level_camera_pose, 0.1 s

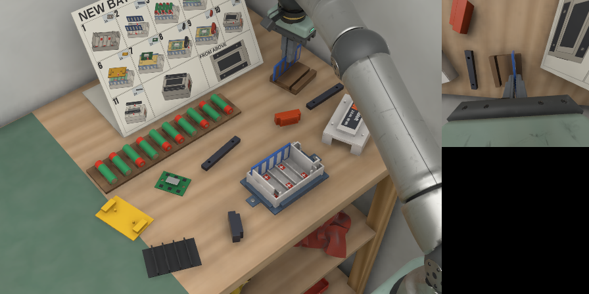R 163 1001 1174, 0 100 0, -77 0 64, 3. Base. Camera 1065, 0 75 66, 100 0 0
R541750543500600500423500564003 B500500500

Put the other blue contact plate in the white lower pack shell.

R541742539500600500423500564000
